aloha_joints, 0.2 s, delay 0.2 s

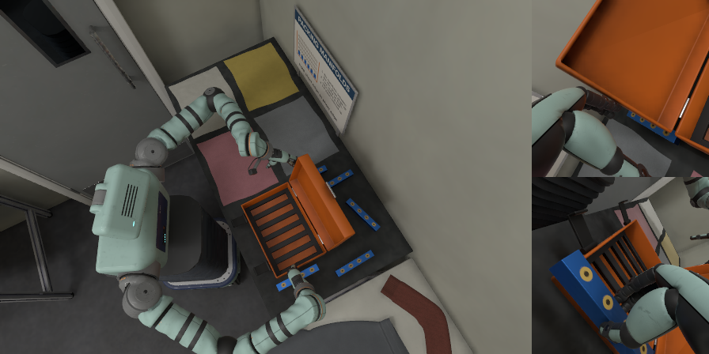R joints 68 52 -38 75 142 -110 -48, 552 -201 115, 16 7 -99, -41 91 0, 19, tips 13 23 104, 18 54 105, 3 55 105. L joints 72 63 -41 116 96 -112 98, 527 193 194, 0 0 -100, -100 0 0, 81, tips 13 10 103, 18 -89 104, 3 -89 105. Torso joints 226. Base. Camera 524 -245 1319, -5 33 -94, 100 -6 -7
[1.258, 1.096, -0.718, 2.023, 1.674, -1.954, 1.702, 1.00, 0.013, 0.010, 0.103, 0.018, -0.089, 0.104, 0.003, -0.089, 0.105, 1.179, 0.900, -0.669, 1.302, 2.483, -1.926, -0.840, 0.24, 0.013, 0.023, 0.104, 0.018, 0.054, 0.105, 0.003, 0.055, 0.105, 0.226, 0.000, 0.000, 0.000]

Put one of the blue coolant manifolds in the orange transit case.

[1.258, 1.097, -0.718, 2.025, 1.675, -1.954, 1.703, 1.00, 0.013, 0.010, 0.103, 0.018, -0.089, 0.104, 0.003, -0.089, 0.105, 1.242, 0.790, -0.705, 1.305, 2.386, -1.847, -0.764, 0.05, 0.015, 0.045, 0.096, 0.017, 0.041, 0.100, 0.004, 0.045, 0.101, 0.226, 0.000, 0.000, 0.000]
